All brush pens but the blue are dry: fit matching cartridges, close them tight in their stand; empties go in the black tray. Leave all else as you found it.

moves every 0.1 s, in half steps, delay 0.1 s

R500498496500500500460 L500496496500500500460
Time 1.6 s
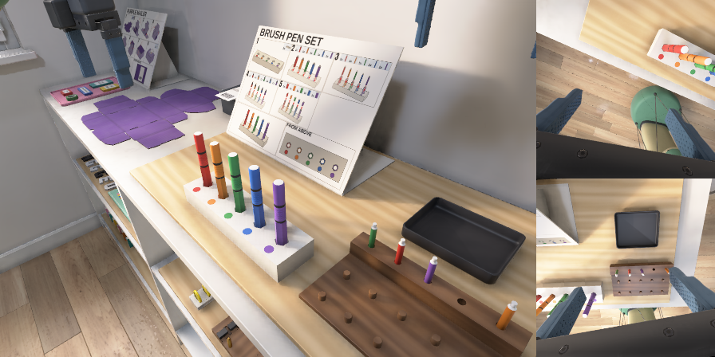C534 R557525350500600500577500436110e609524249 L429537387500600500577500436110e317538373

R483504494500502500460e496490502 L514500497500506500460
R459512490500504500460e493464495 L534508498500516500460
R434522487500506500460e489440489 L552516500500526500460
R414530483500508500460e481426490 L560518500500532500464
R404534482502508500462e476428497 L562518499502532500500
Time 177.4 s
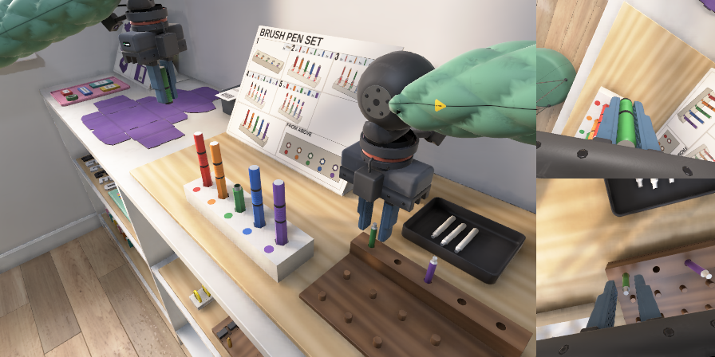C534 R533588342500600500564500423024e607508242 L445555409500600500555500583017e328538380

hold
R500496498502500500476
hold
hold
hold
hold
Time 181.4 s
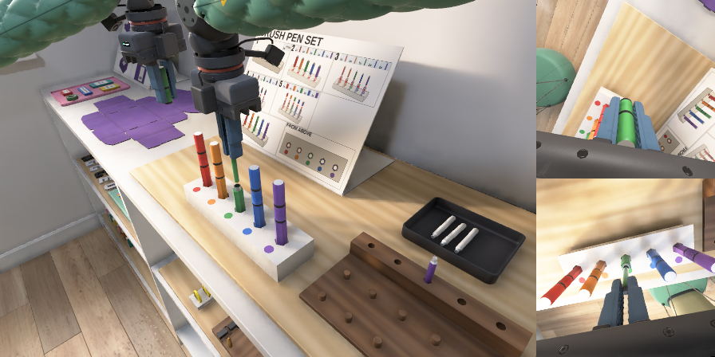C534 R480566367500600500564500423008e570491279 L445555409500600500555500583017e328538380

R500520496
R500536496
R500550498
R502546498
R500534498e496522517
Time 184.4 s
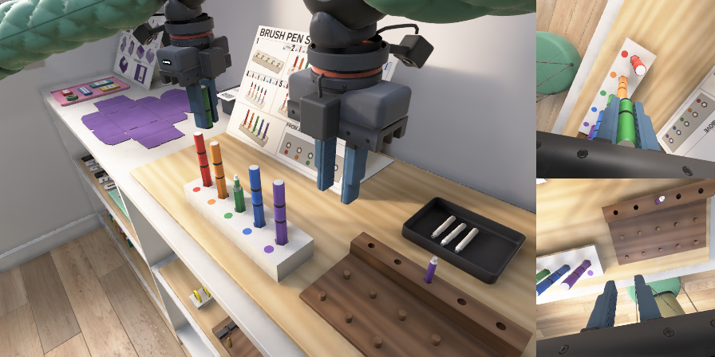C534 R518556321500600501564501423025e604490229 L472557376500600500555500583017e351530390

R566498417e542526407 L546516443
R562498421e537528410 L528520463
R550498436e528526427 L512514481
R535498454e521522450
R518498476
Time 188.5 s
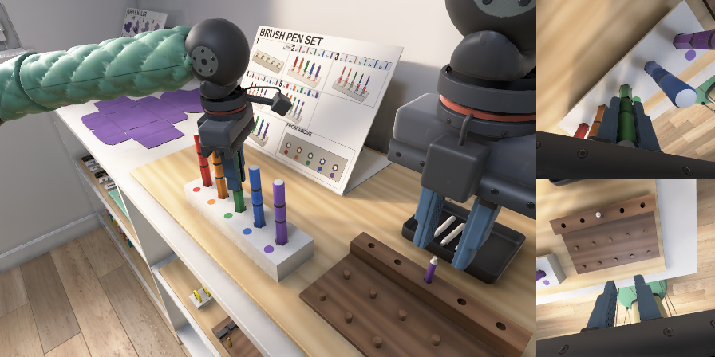C534 R534556302500600500564500423025e613496205 L480580367501600500443500418017e358545394

L500498498502608502500
L500498498502610502500
L500498498500608500500e512512503
L500498498500610500500
L500498496502608500500e508510503
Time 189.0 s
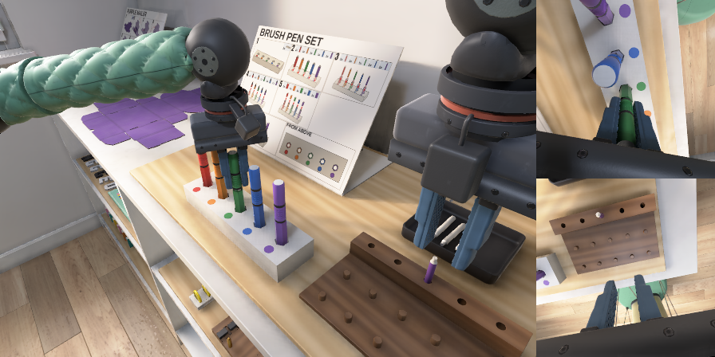C534 R534556303500600500564500423025e613495205 L480580367500600499400500499017e359547394

L500498496502608500500
Re501506506 L500498498500608500500e508508503
L500498498500608502500
L500498498502610502500
L500498498500602500515e508506501
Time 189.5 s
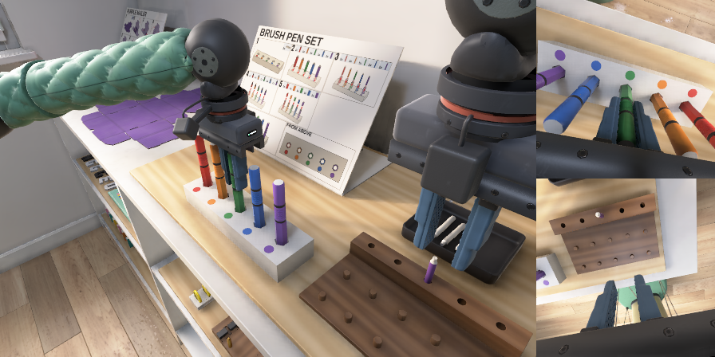C534 R534556302500600500564500423025e613495205 L480580367500600500457500590017e359549395

Re501508506 L500498498500562500509
Le510508503
Re503500506
L500502496500492500500e508504501
L502496498500454500500
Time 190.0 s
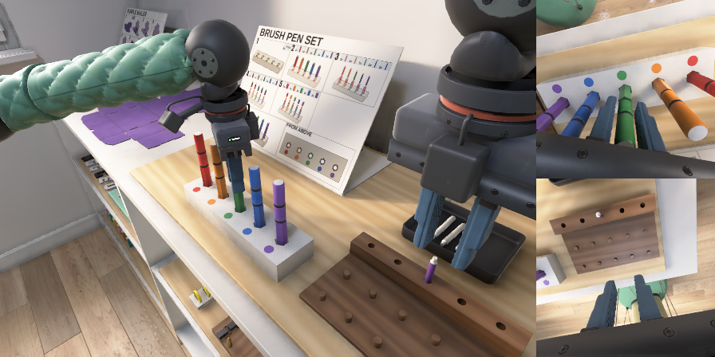C534 R534557303500600500564500423025e613496205 L479581367500600500472500596026e359550395

L502492498502412500500
L500496496500394500500
L500496496500390500500e506496501
L500498498500392500500
L500496498500390500500e504488500
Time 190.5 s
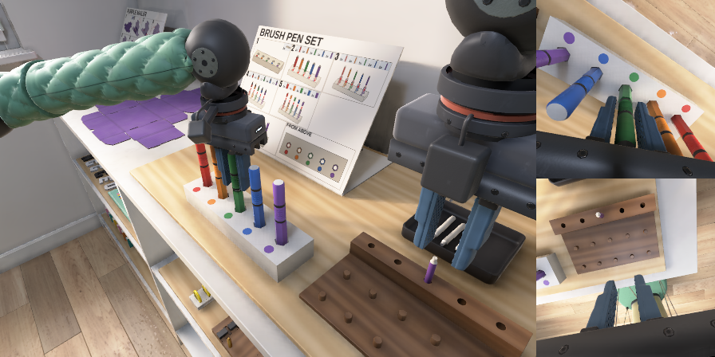C534 R534556303500600500564500423025e613495205 L480580367500600500403500523026e359548394

L500498496500390500500
L502496496500392500500
L502496498500390500500
L500498498500390500500e506494501
L500496498500390500500
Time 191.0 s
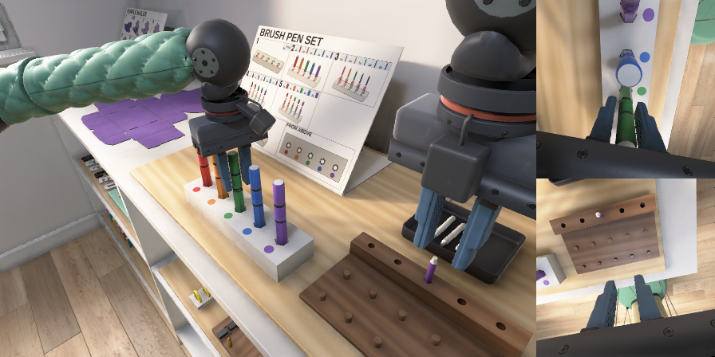C534 R534556303500600500564500423025e613496204 L480580367500600500424500435026e359545394

L500496498500392500500
L500498496500392500500e508496501
L500496496500390500500
L500496498500390500500e504488500
L500498498500390500500
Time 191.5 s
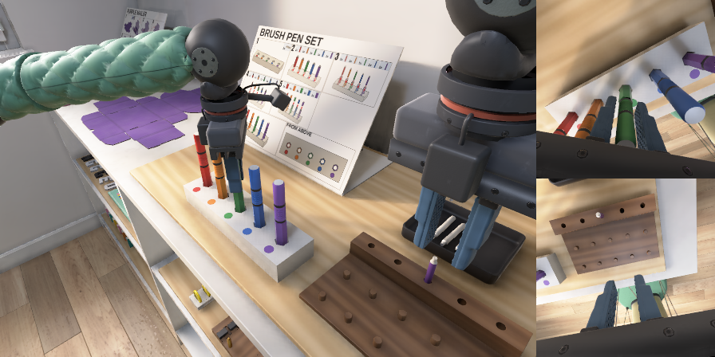C534 R534556302500600500564500423025e613495205 L480580367500600500528500404026e358543394

L500496498500390500500
L500496498500390500500
L500498496500394500500e506494501
L502496496500390500500
L502496498500390500500e506492501
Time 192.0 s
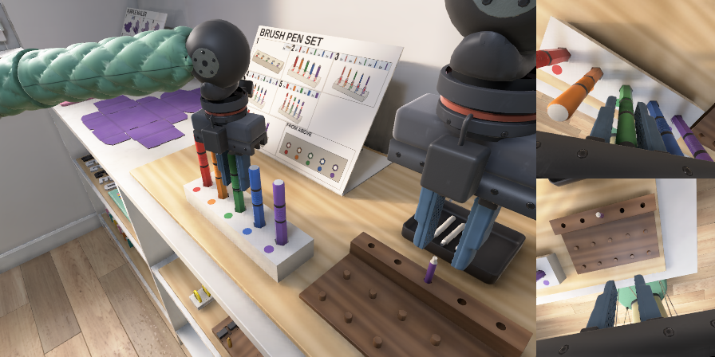C534 R534556302500600500564500423025e613495205 L480580367500600500597500476026e358541394

L500498498500392500500
L500496498502388500500
L500496496502398500500e504494502
L500496496500438500500
L500498498500480500500
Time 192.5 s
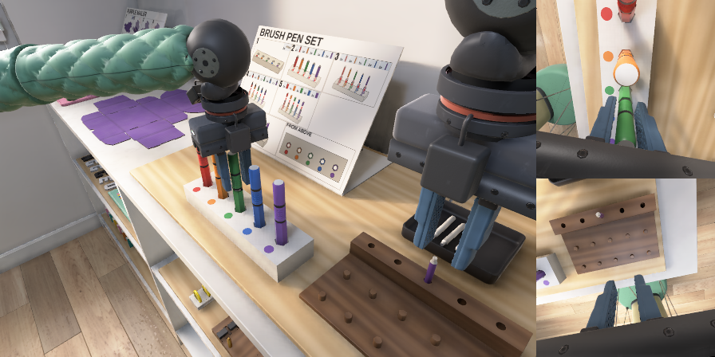C534 R534556302500600500564500423025e613495205 L480580367500600500584500554026e358539393

hold
L500496498500500500487
L500496496
hold
hold
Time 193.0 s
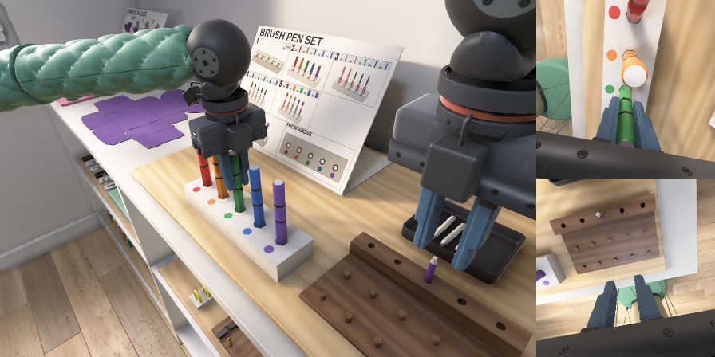C534 R534556303500600500564500423025e613495205 L480580367500600500584500554017e357539393

L502496498500508500500
L502496498500546500494
L500498496500588500500e508510503
L500498496500606500500
L500498496500610500500e506510503
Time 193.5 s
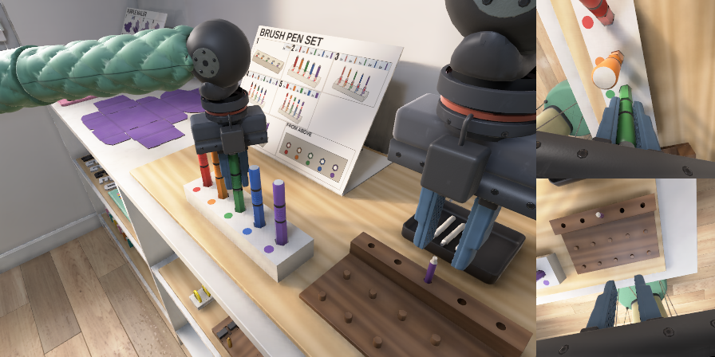C534 R534556302500600500564500423025e613495205 L480580367500600501600500491017e358540394

L500498498500610500500
L500498498500608500500
L500498496500610502500e510506503
L500496496500610502500
L500496498500608502500
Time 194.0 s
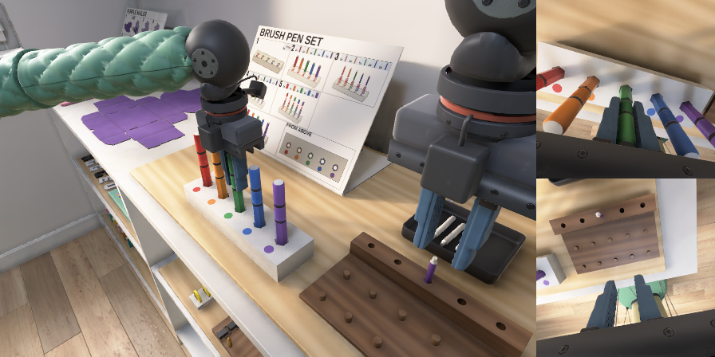C534 R534556302500600500564500423025e613495205 L480580367500600500541500409017e358542394

L500498498500610502500
L500498498500608500500e510510503
L500498498500608500500
L500498498502610502500
L500498498502610502500e508506503
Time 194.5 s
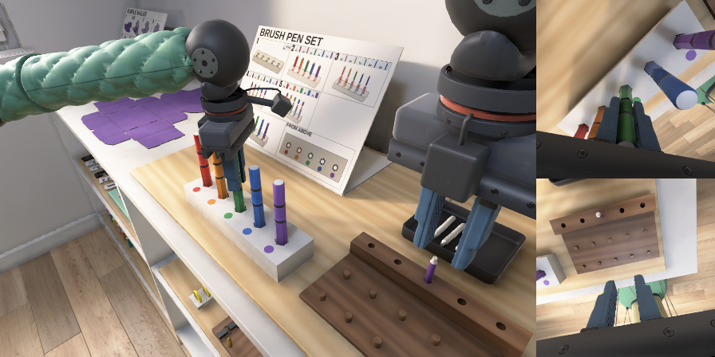C534 R534556302500600500564500423025e613495205 L480580367500600500452500412017e359545394

L500498498500610500500
L500496498502608500500
L500496498502608500500e508506503
L500498498502610500500
L500498498502608500500
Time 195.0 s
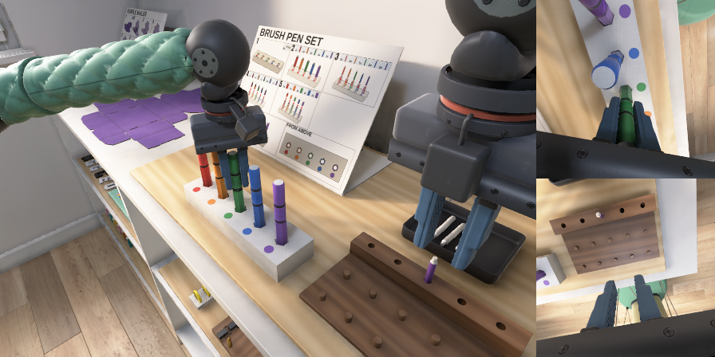C534 R534556302500600500564500423025e613495205 L480580367500600500400500508017e359546394

L500498498502610500500
L500498498502610502500e510506503
L500498498502612502500
L500496498500608500500
L500496498500600500515e510512503
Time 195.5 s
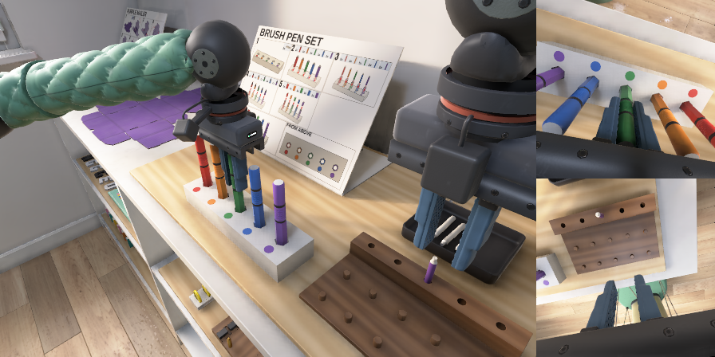C534 R534556302500600500564500423025e613496204 L479580367500600500449500586017e359549395

L500498498502562500509
L502498498502522500500
hold
hold
hold
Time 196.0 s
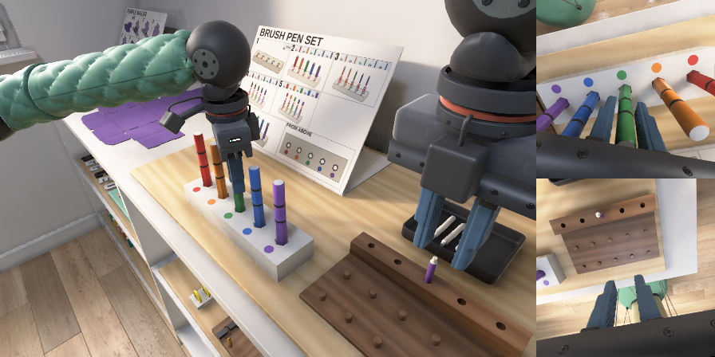C534 R534556302500600500564500423025e613495205 L480580367500600500475500597026e360550395

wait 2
L500496496500454500500
Re501506506 L500496496500406500500e502494500
L500498498500390500500
L500496498500392500500
L500496498500390500500e504494500
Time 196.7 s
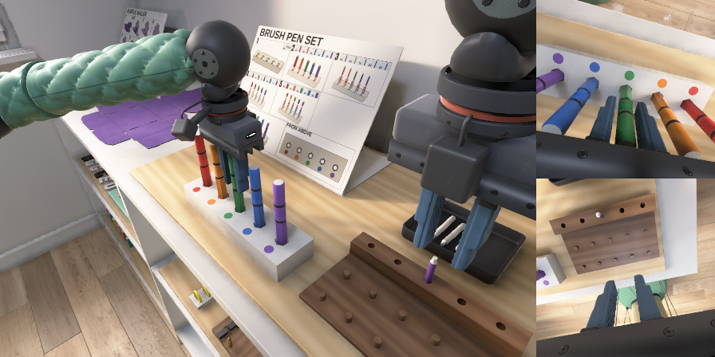C534 R534556302500600500564500423025e613495205 L480580367500600500421500561026e359548395

L500498498500390500500
L500496496500390500500
L502494496502390500500e506490503
L500498498502390500500
L500498498500390500500
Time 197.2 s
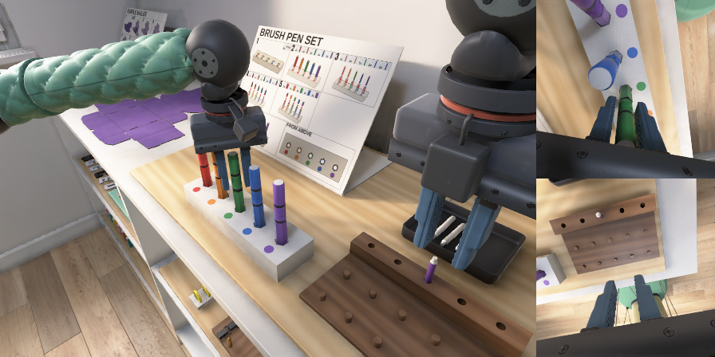C534 R534556303500600500564500423025e613494205 L480580367500600501408500462026e359545394

L500500496500390500500e506500501
L502496498500390500500
L502496498500392500500e504494502
L500496496500392500500
L500496496500392500500e502494502
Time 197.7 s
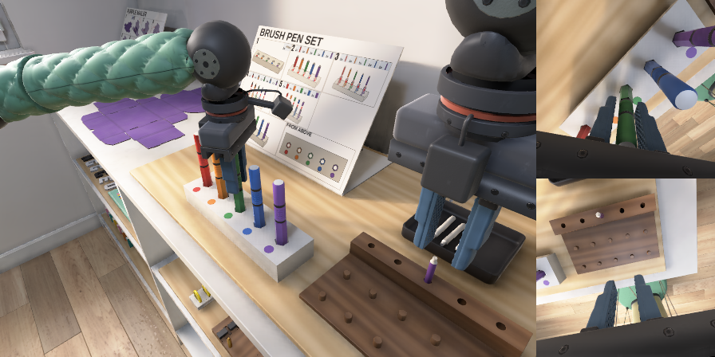C534 R534556303500600500564500423025e613495204 L480580367500600500488500401026e358544394

L500496498500392500500
L500496498500388500500e502490500
L500498498500392500500
L502496498502392500500
L502496496502390500500
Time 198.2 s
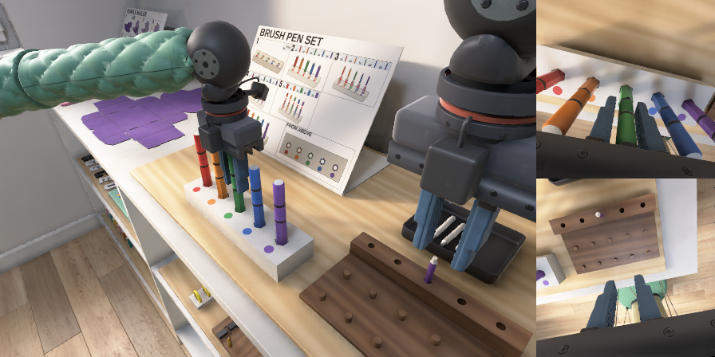C534 R534556303500600500564500423025e613496204 L480580367500600500585500447026e358541394

L500498496500390498500e500492500
L500496498500390498500
L500496498500388500500
L500498498500398500500
L500498498500438500500e508496501
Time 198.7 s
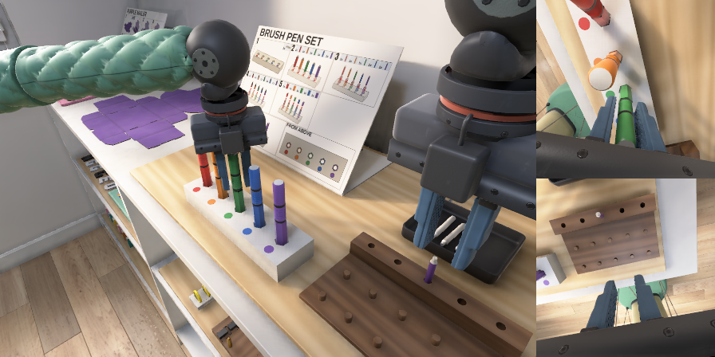C534 R534556302500600500564500423025e613495204 L480580367500600500593500538026e358540393

L500496496500478500500
L500496496
L500496498500500500487
hold
hold
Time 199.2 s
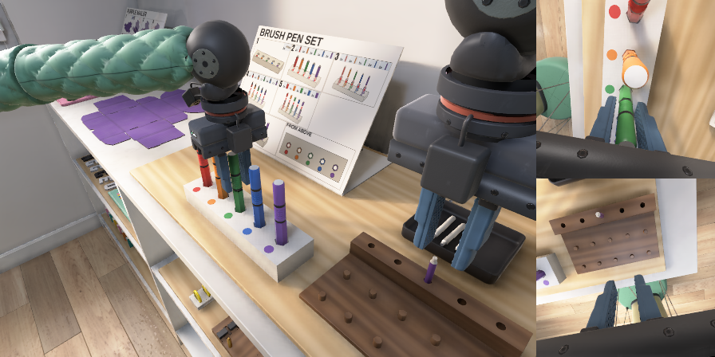C534 R534556302500600500564500423025e613495205 L480580367500600500584500554016e357539393

hold
L500498496502508500500
L500498496502546500495
L500498498500588500500
L500498498500606500500e510512503
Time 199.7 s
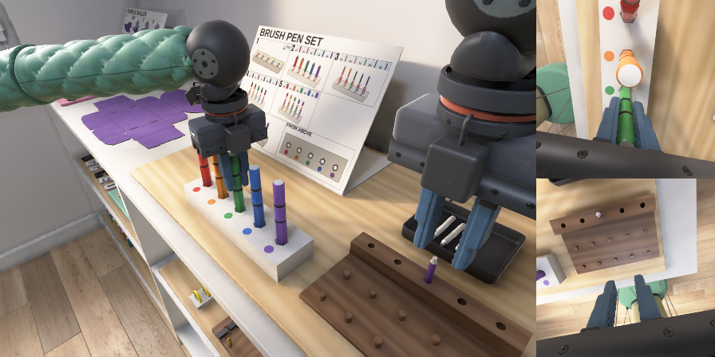C534 R534556302500600500564500423025e613495205 L479580367500600500597500522017e357540393

L502498498500610500500
L502498496500610502500e511510505
L500498496500608500500
L500498498500610500500e504506502
L500498498500608500500
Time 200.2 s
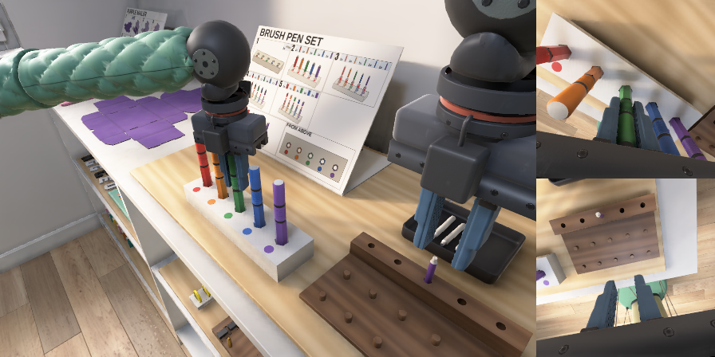C534 R534556303500600500564500423025e613495204 L480580367500600500575500434017e358542394

L500498496500608502500
L500498498500608502500
L500498498500612500500e508510503
L500498496500610500500
L500498496502608500500
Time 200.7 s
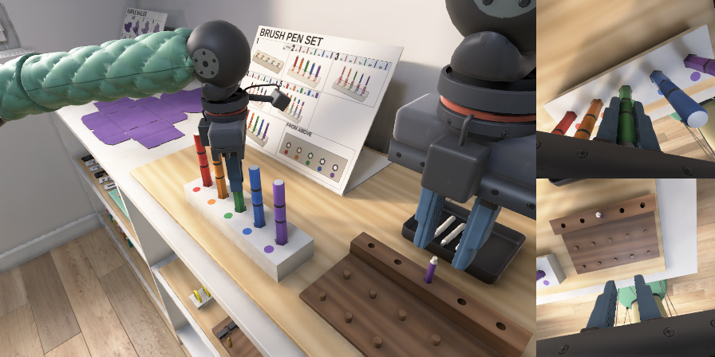C534 R534556302500600500564500423025e613495205 L480580367500600500470500405017e358544394

L500498498502608500500e510510503
Re503510506 L500498498500608502500
L500498498500610502500e510506503
L500498498502610500500
L500498498502608500500
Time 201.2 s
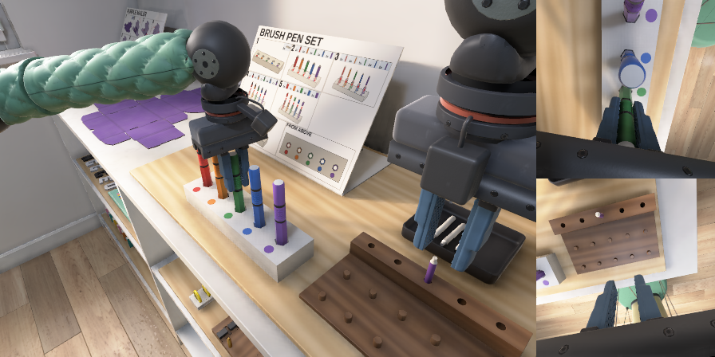C534 R534556302500600500564500423025e613495205 L480580367500600500405500468017e359546394

L500498498502608500500e508512503
L500498498500608500500
L500498498500608500500e508506501
Re503508506 L500498498502608500500
L500498498502608500500
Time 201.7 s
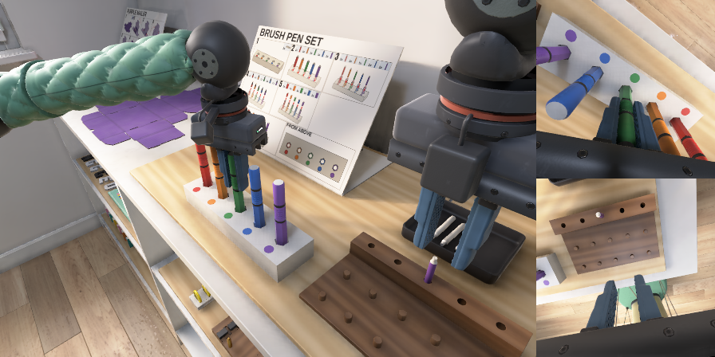C534 R534557302500600500564500423025e613496204 L480581367500600500424500566017e359548394

L500498498502602500515
L500498498500562500509
L502498498500520500500
hold
hold
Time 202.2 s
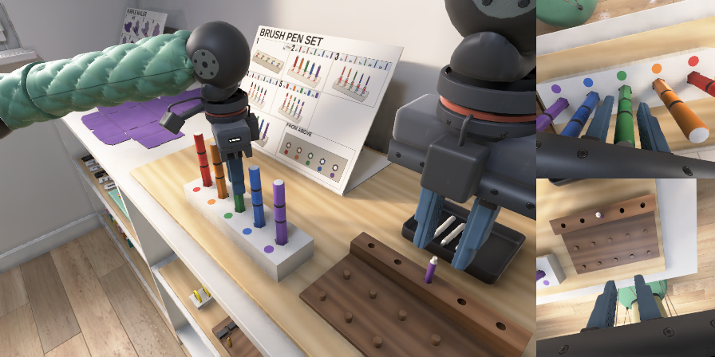C534 R534556303500600500564500423025e613496205 L480581367500600500475500597026e359549395

hold
L500496498502492500500
L500496498500454500500
L500496496500412500500
L500496496500394500500
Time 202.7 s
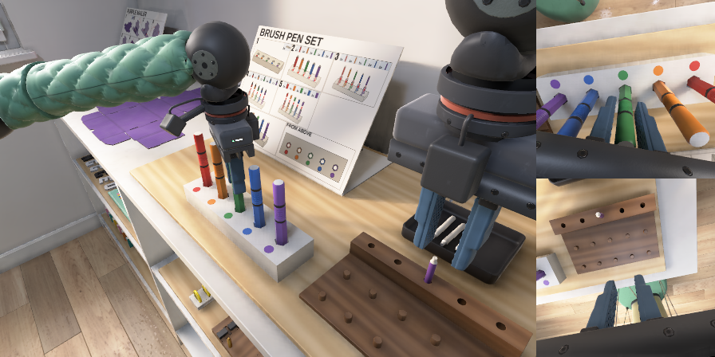C534 R534556302500600500564500423025e613496205 L480581367500600500452500588026e359549395

L500496498500390500500e508496501
L500496498500390500500
L500498496500392500500e506492499
L500500496500390500500
L502494498500392500500
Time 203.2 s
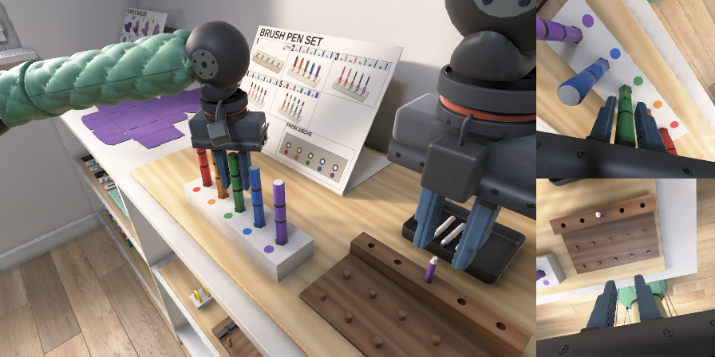C534 R534557302500600500564500423025e613497204 L479581367500600500400500492026e358547394

L502494498500390500500e506492503
L500498498500390500500
L500498498500390500500
L500500496500392500500e508498501
L502496498500392500500
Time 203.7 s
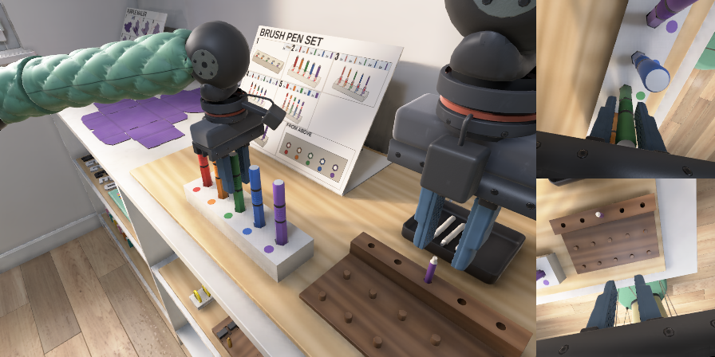C534 R534556302500600500564500423025e613495205 L480581367500600500448500415026e358545394

L500496498500390500500e506488499
L500498496500392500500
L500494496500392500500
L500496498500390500500
L500498498500388500500e506494501
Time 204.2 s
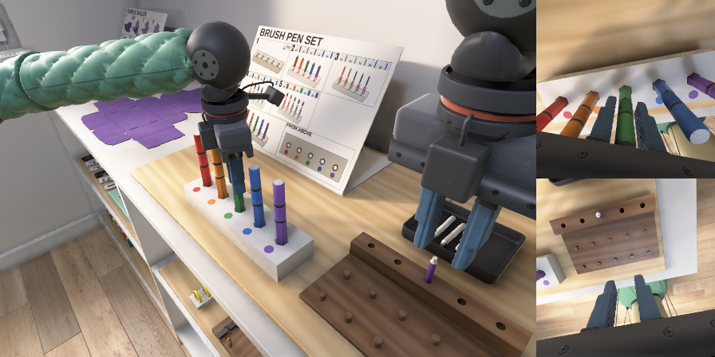C534 R534556302500600500564500423025e613495205 L480581367500600500557500418026e358543394

L500498498500392500500
L500496496500390500500e504490500
L500496496500390500500
L502494498500400500500
L502496498500438500500
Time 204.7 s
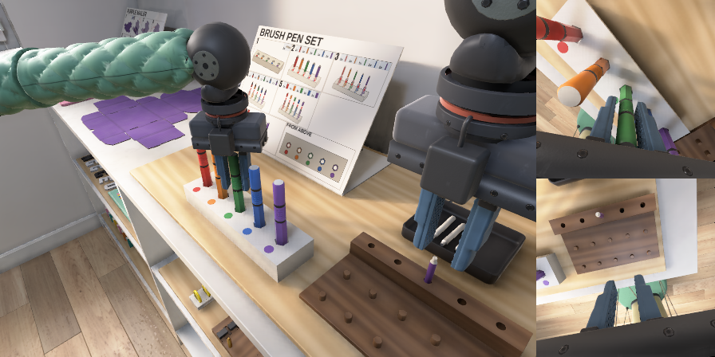C534 R534556302500600500564500423025e613496204 L480580367500600500600500506026e358540394

L500498498502480500500
hold
L500496496500500500487
hold
L500498498
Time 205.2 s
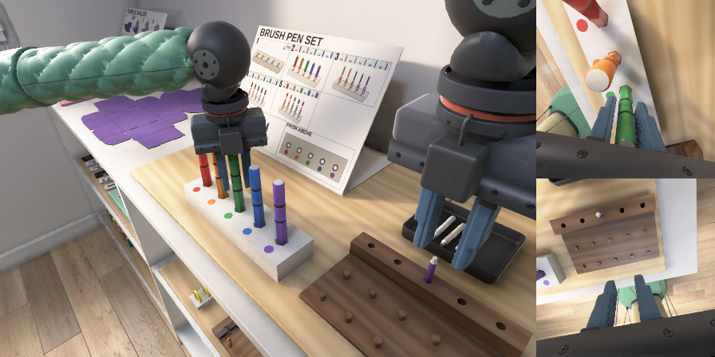C534 R534556302500600500564500423025e613496204 L480580367500600500599500515017e358540394

hold
hold
L500498498500500500494
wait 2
L500498498502546500500e508504503
L500498498502594500500
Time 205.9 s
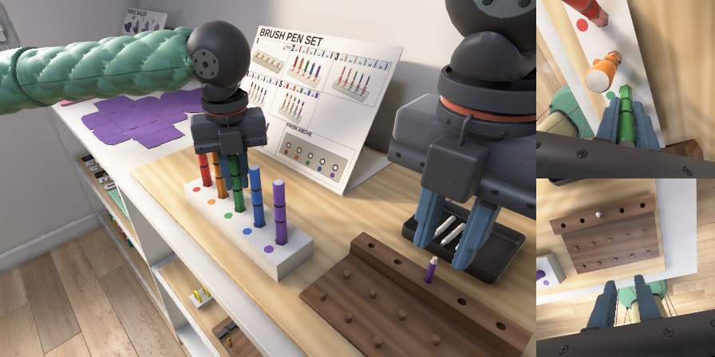C534 R534556302500600500564500423025e613495205 L480581367500600500600500501017e358540394

L500498498500608500500e510510503
L500500498500606500500
L502498498500610500500e510508503
L500498496502610502500
L500500496502610500500
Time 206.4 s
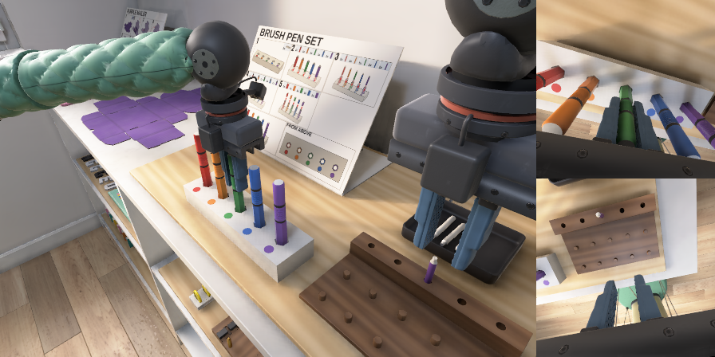C534 R534556302500600500564500423025e613495205 L480581367500600500551500414017e358542394

L500500498500610500500e510512503
L500500498500608502500
L500500498500610502500
L500500498500608500500e508508501
L500500498502610500500
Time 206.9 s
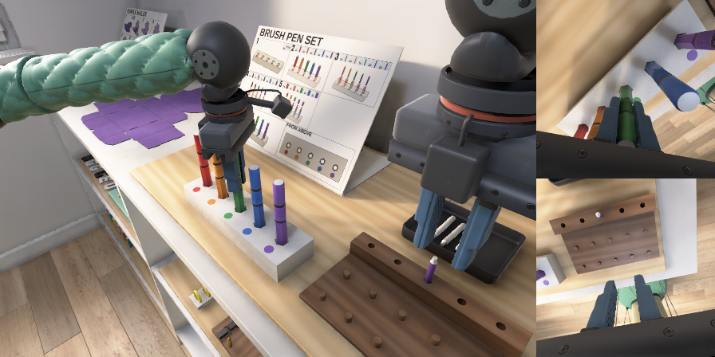C534 R534556302500600500564500423025e613496205 L480581367500600500443500418017e358545394

L500500496502612500500
L500500498500610502500e513510505
L500500498500608500500
L500502496502608500500
L500502496502608500500e508512503
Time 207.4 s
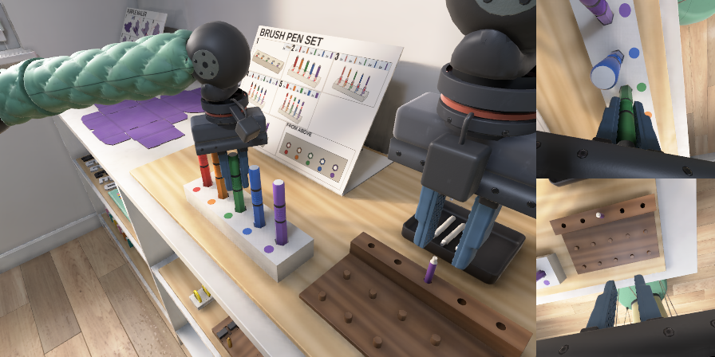C534 R534556302500600500564500423025e613495205 L480581367500600500400500509017e359547394

L500502498500610502500
L500502498500610502500
L500502498500610500500e510508501
L500502498500610500506
L500500498502602500504
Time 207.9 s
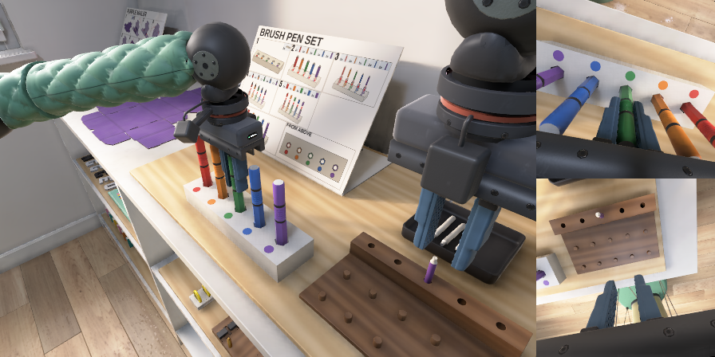C534 R534556302500600500564500423025e613496205 L480581367500600500457500590017e359549395

L500500498502564500500
L500500498500524500515
hold
hold
hold
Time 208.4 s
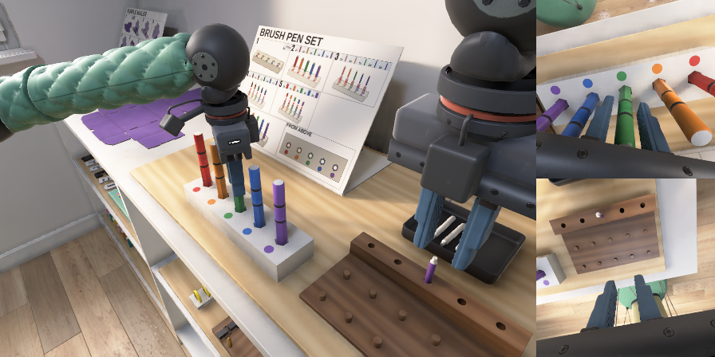C534 R534556303500600500564500423025e613495205 L480582367500600500475500597032e359550395

hold
hold
hold
L500468496
L502438496e519476504
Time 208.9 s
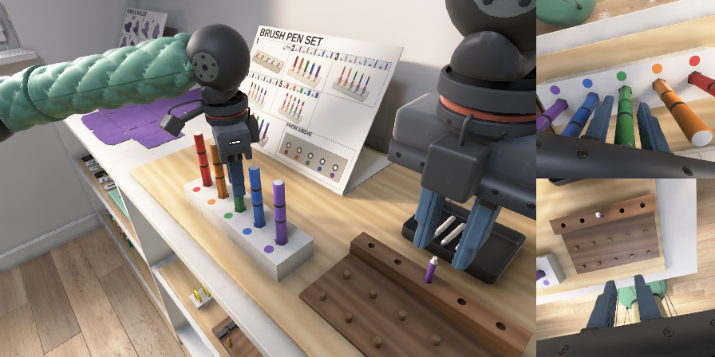C534 R534556303500600500564500423025e613495205 L479579367500600500475500597032e359549395

Re503506506 L502412496e521462504
L505400491e529460505
L523420467e553472510
L546448443e578474516
L562478425e600478516
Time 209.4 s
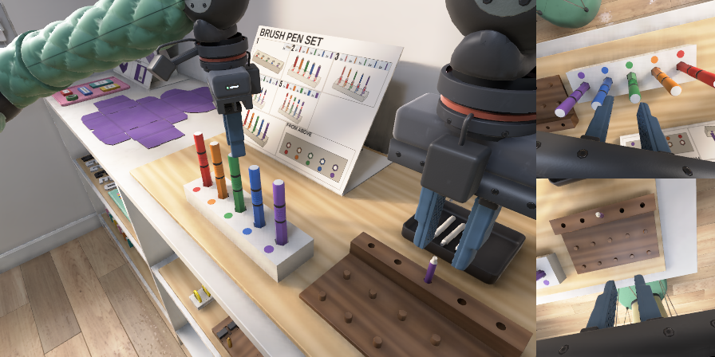C534 R534556302500600500564500423025e613495204 L487558358500600500475500597032e370539397

L566494423e596482514
L555500432e579472506
L537500450e552462499
L519498472e528478499
hold
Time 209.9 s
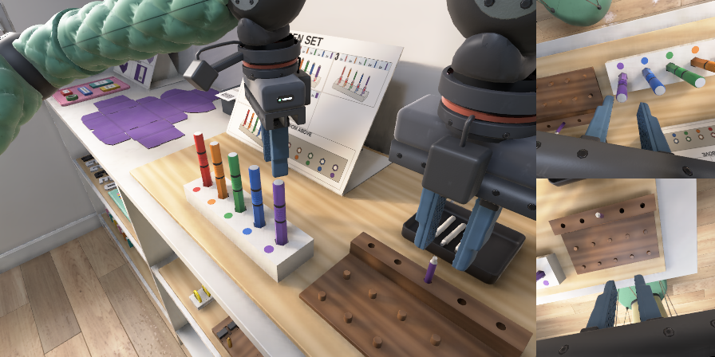C534 R534556302500600500564500423025e613495205 L498558345500600500475500597032e387531398

hold
hold
hold
hold
L498516496
L498538496
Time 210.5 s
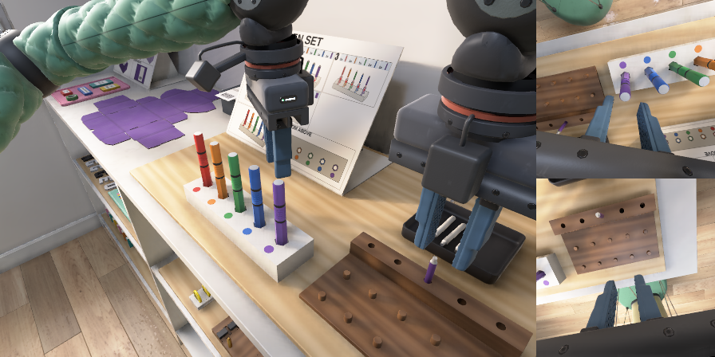C534 R534556302500600500564500423025e613495205 L498560345500600500475500597032e387532398

L498550496
L500550498
L500554498e500526502
L498552498e498528502
L498546498e500528502
